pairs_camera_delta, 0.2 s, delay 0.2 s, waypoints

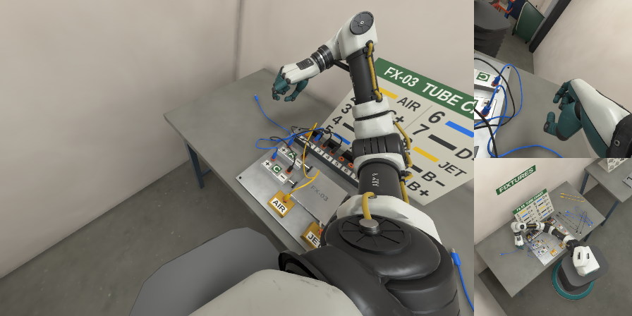R 146 -193 535, -34 54 77, -90 7 -44, 11, tips 18 28 106, 18 65 107, 6 43 74, -10 41 66, -22 40 59. Base. Head -27 48. Camera 486, 7 -54 -84

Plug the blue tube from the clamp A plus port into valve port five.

position x=-20 y=-16 z=+9 rotation rx=+6.2 ry=-4.2 rz=-0.9 grip=+1 thumb thumb_x=-1 thumb_y=+0 thumb_z=+1 index index_x=+0 index_y=-1 index_z=+0 middle middle_x=+0 middle_y=+0 middle_z=+0 ring ring_x=+0 ring_y=+0 ring_z=-2 little little_x=+0 little_y=+0 little_z=-1 | base forward=+0 left=+0 turn_left=+0.0 | head pan=+0.2 tilt=+0.0
